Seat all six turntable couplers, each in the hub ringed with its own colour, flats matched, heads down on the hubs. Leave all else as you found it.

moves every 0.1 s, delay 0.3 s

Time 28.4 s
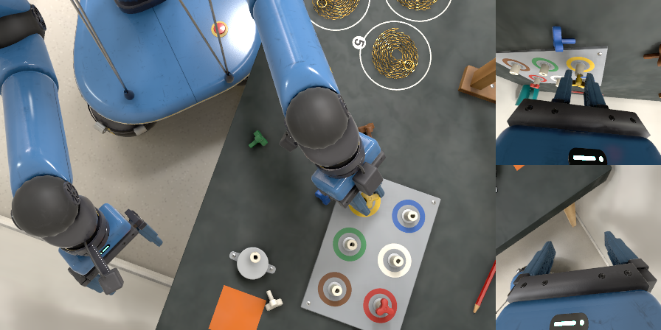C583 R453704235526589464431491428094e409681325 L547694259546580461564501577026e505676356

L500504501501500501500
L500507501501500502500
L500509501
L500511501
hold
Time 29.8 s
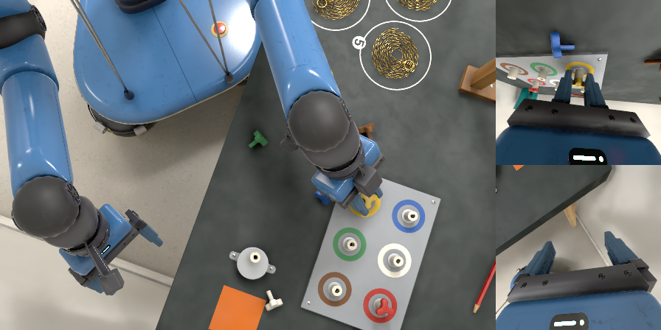C583 R453704235526589464431491428094e409681325 L547697259545581462564501577026e505676356

hold
hold
L499495500
L499490500
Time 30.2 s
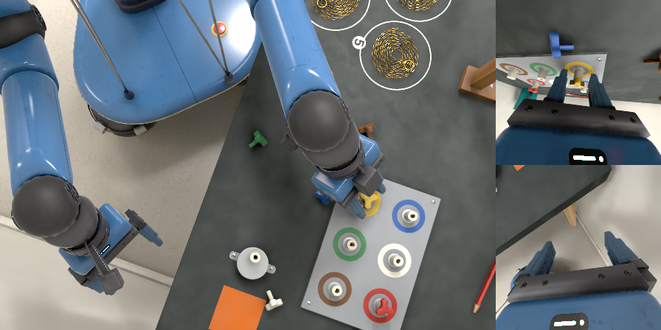C583 R453704235526589464431491428094e409681325 L547697260545581462564501577041e505676356

L498482501
L496477503
L496479503
L497485503
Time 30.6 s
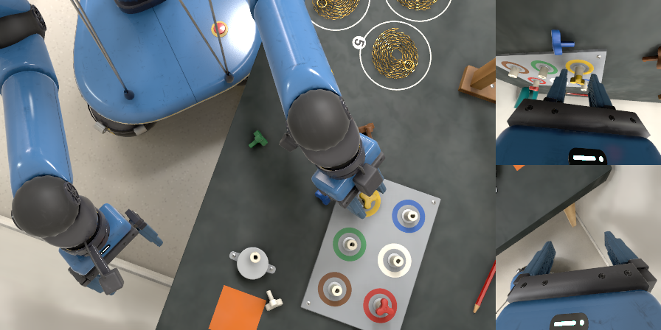C583 R453704235526589464431491428094e409681325 L547695260545581462564501577041e505675355

L499492502
hold
hold
hold
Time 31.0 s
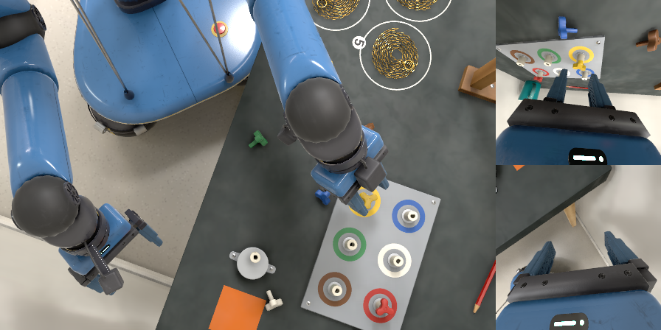C583 R453704235526589464431491428094e409681325 L545686261545581462564501577041e505674354

L495495502498497505500
L490491506495493511500
L483491510493488519500
L477495514492485526500
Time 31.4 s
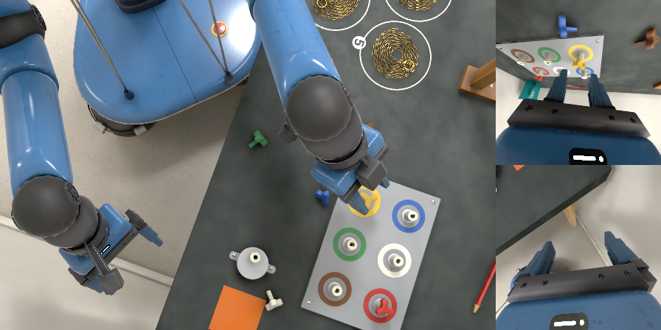C583 R453704235526589464431491428094e409681325 L545686261544581462563502577041e505674353

L475497515493483530500
L474499516494482531500
L474501516496481531500
L473501516498481531500
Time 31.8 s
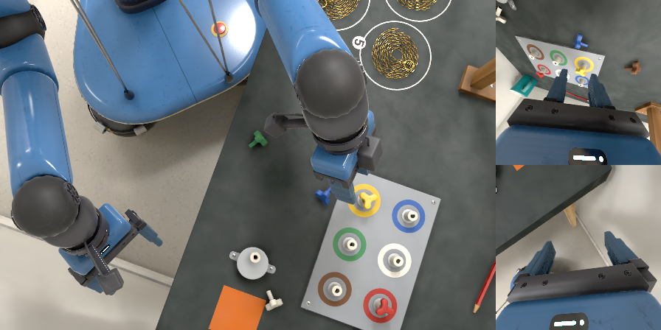C583 R453704235526589464431491428094e409681325 L537683266525588459543528586041e506675354

L473502516499481531500
L473503516501482531500
L472503517503483532500
L473503517505483532500
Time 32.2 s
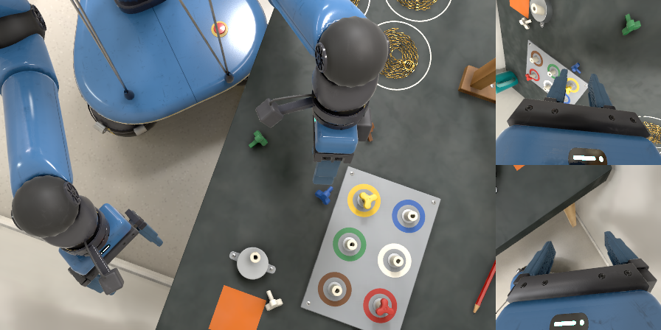C583 R453704235526589464431491428094e409681325 L525683272496590457500543590041e508676359

L473505517507484532500
L473507517508486531500
L478508514508489525500
L484508510507492518500
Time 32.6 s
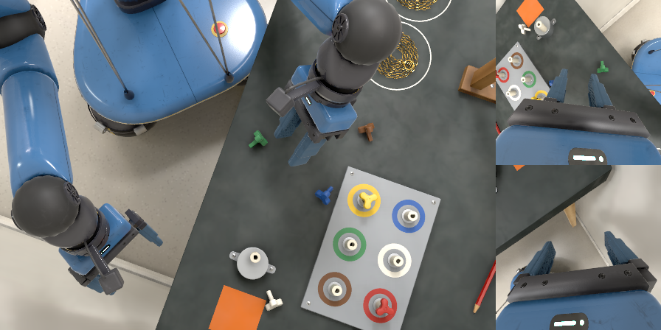C583 R453704235526589464431491428094e409681325 L513684280466583456458529586041e508679366

L491508506504496511500
L496506503502498505500
L498504501
hold
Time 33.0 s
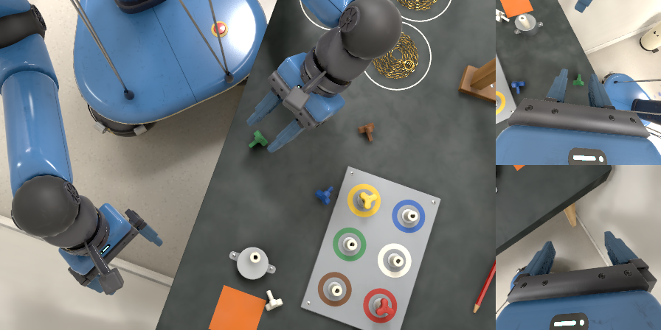C583 R453704235526589464431491428094e409681325 L505687285446572457440502580041e507682374

hold
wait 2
L499505499
L498511498
L497518498
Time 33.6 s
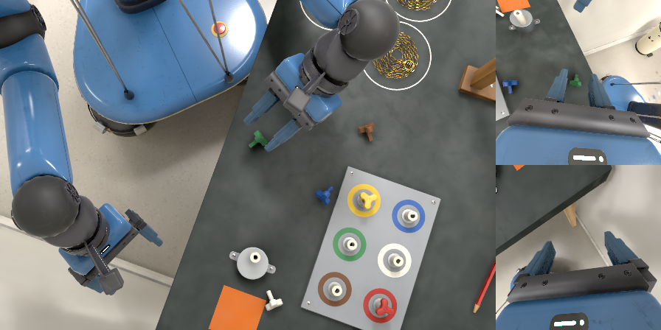C583 R453704235526589464431491428094e409681325 L504689285445572458439500579041e506682375

L496521498
L497518498
L499511499
L500505500
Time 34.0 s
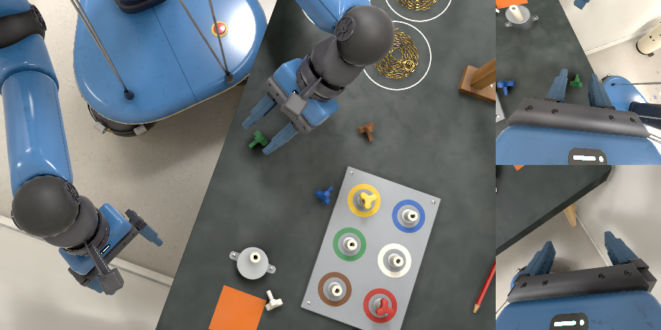C583 R453704235526589464431491428094e409681325 L503694285445572458439500579041e505683376

L500502500
L500501500
hold
hold
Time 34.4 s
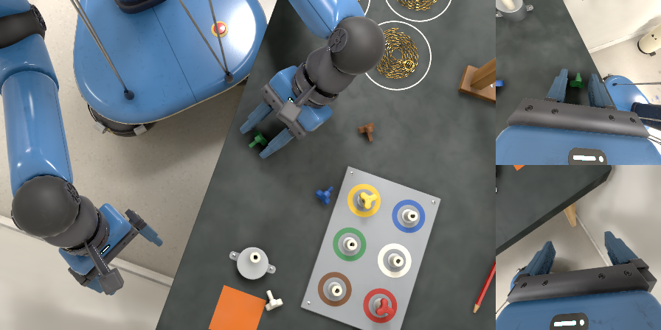C583 R453704235526589464431491428094e409681325 L502699284445572458439500579041e504683378

L500499500500500500483
hold
hold
hold
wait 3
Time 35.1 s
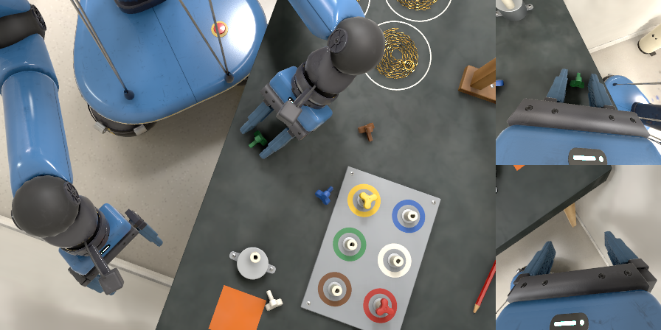C583 R453704235526589464431491428094e409681325 L502699284445572458439500579041e504683378

L500495500
L500490500
L500485500
L500482500
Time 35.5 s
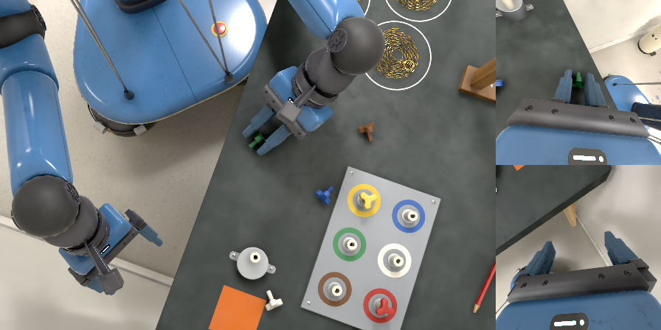C583 R453704235526589464431491428094e409681325 L502699284445572458439500579027e504683378

L500484500
L499489501
L499494500
L500498500
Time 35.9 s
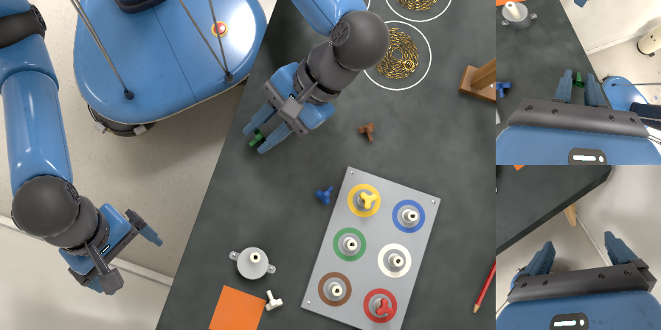C583 R453704235526589464431491428094e409681325 L503693284445572457439500579027e505683376

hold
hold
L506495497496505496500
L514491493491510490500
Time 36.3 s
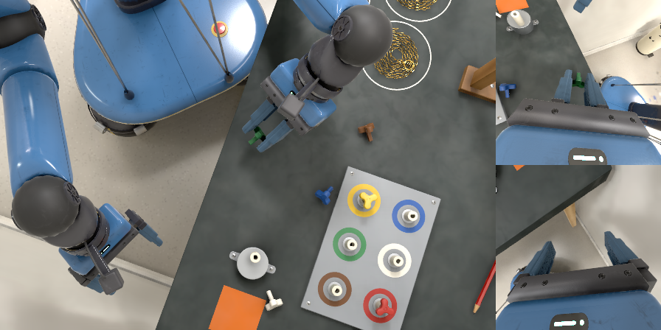C583 R453704235526589464431491428094e409681325 L502690284445572458439500579027e506682375

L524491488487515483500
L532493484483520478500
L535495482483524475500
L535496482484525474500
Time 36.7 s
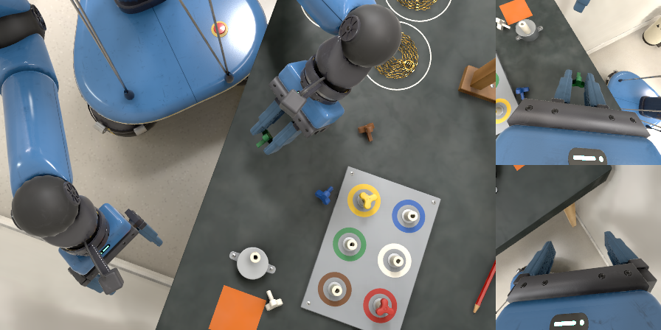C583 R453704235526589464431491428094e409681325 L505689282447573457445509583027e507682373

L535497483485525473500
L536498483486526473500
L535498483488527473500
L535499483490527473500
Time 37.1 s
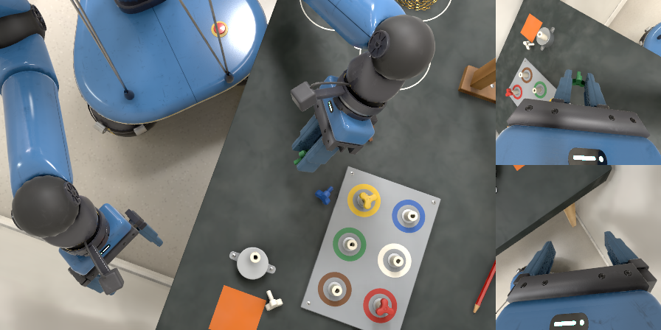C583 R453704235526589464431491428094e409681325 L522686274461580454492547588027e512678364

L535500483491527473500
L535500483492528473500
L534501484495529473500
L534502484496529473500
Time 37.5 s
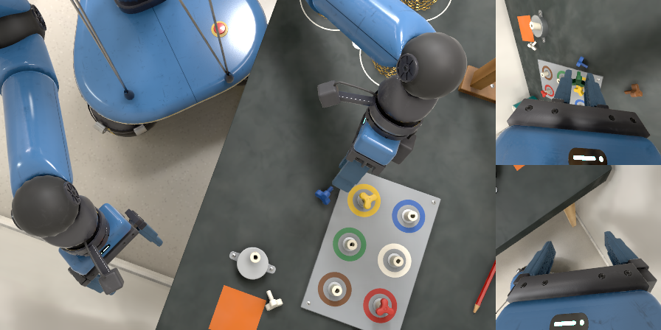C583 R453704235526589464431491428094e409681325 L538686267475585453546553571027e518674357

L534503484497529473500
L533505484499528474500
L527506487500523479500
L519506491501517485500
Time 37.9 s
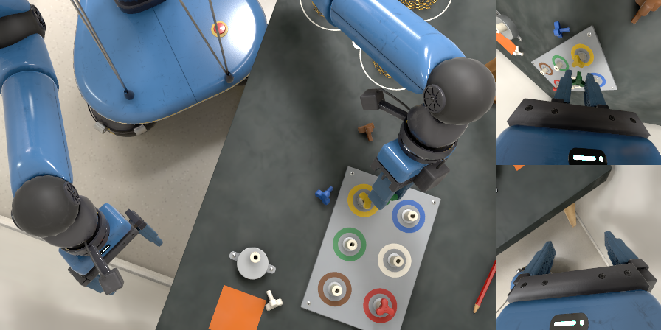C583 R453704235526589464431491428094e409681325 L553687259490588454588529537027e522669350

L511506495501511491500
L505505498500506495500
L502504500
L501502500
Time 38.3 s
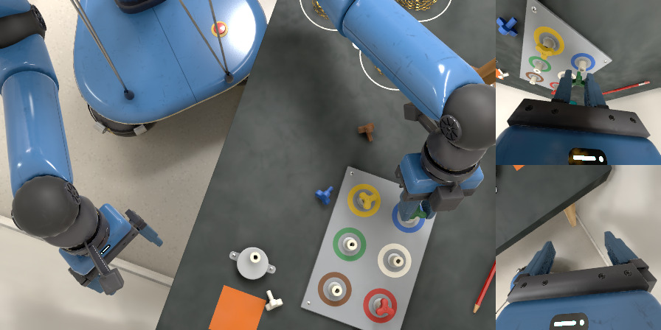C583 R453704235526589464431491428094e409681325 L563689254500590457600503507027e526664345

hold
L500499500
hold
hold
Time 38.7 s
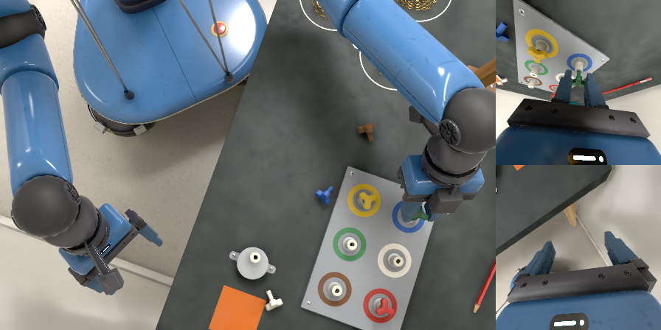C583 R453704235526589464431491428094e409681325 L564691254501590457600500503027e526664345

hold
L499500499
L499500498500499500500
L500501498
L500502500
L500502500
L500502500500500500490
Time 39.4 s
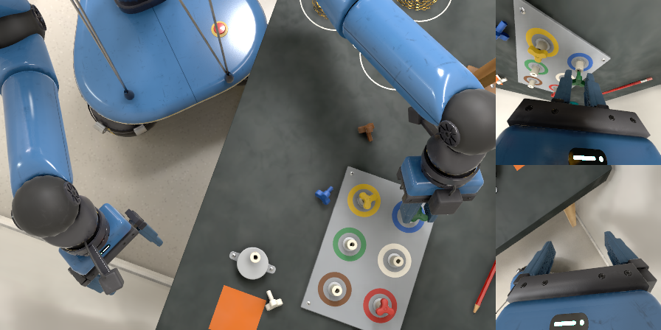C583 R453704235526589464431491428094e409681325 L564691254502590457600500504027e526664345

L500503500500500500490
L500504500500500500490
hold
hold
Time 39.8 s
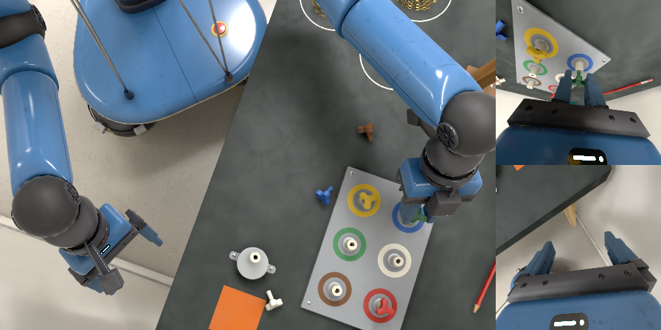C583 R453704235526589464431491428094e409681325 L564692253502590457600500504027e526664345

hold
hold
hold
L500500500500500500515
hold
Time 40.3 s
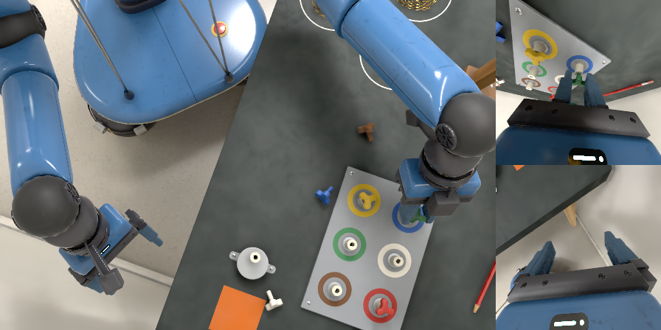C583 R453704235526589464431491428094e409681325 L564693253502590457600500504026e525664345

hold
L500499501
L500497501
L500494501
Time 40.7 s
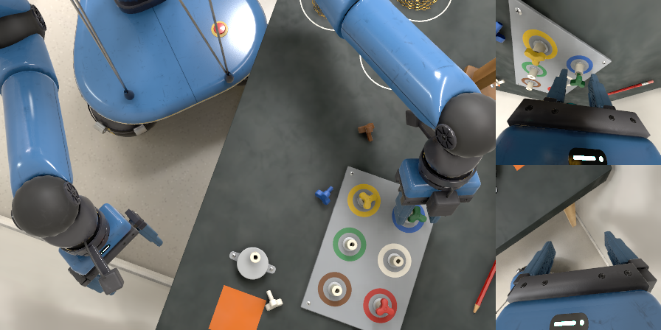C583 R453704235526589464431491428094e409681325 L564693253502590457600500504041e525664345

L500487501
L500480503
L499478504
L499483504
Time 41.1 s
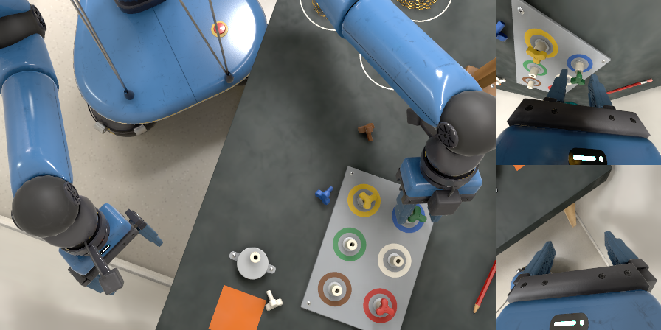C583 R453704235526589464431491428094e409681325 L564691254502590457600500504041e526664345

L500489502
hold
hold
hold
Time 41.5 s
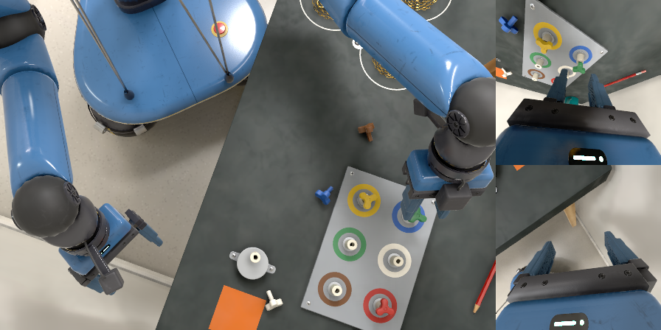C583 R453704235526589464431491428094e409681325 L564683255502590457600500504041e526663344

L500498500502507499500
L500498500505514497500
L500499499509523495500
L499501498512530493500
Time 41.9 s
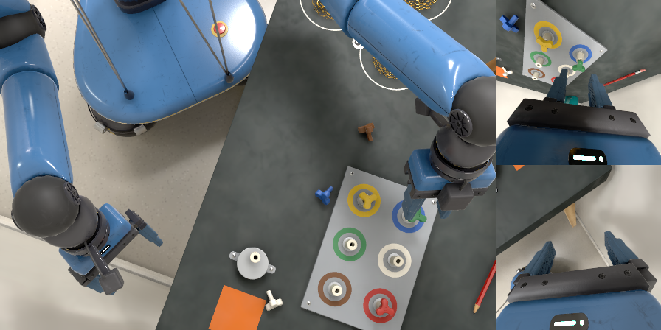C583 R453704235526589464431491428094e409681325 L564683255501590457600500503041e527663344

L500501499513533493500
L501501499513533493500
L502501499513533493500
L501502499513532493500
